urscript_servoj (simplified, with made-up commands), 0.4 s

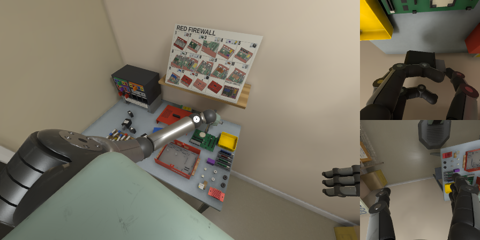R joints 153 53 -126 131 -81 37 70, 384 -272 1329, 0 0 -100, 0 100 0, 126, tips 0 -75 145, 23 74 147, 0 74 147, -23 74 147. L joints 26 18 -31 81 -11 -58 -47, 723 172 980, 67 1 -75, 1 100 2, 83, tips 0 63 142, 23 22 97, 0 -38 148, -23 22 98. Torso joints 931. Base. Camera 119 43 1654, 53 36 -76, 56 -83 0
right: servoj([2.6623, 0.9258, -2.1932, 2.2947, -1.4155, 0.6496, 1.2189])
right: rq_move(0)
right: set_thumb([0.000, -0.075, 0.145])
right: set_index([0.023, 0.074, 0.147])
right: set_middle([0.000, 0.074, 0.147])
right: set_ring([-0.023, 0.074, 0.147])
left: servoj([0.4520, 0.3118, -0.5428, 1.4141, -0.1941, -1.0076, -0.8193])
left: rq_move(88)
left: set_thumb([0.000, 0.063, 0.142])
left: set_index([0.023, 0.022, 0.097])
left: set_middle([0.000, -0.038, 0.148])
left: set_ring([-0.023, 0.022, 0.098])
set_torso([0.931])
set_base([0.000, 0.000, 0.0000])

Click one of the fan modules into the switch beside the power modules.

right: servoj([2.6595, 0.9261, -2.1944, 2.2955, -1.4136, 0.6454, 1.2199])
left: servoj([0.3101, 0.3896, -0.3939, 1.6011, -0.1563, -1.1639, -0.7367])
left: rq_move(118)
left: set_thumb([0.000, 0.054, 0.143])
left: set_middle([0.000, -0.021, 0.145])
left: set_ring([-0.023, 0.022, 0.097])
set_torso([0.932])
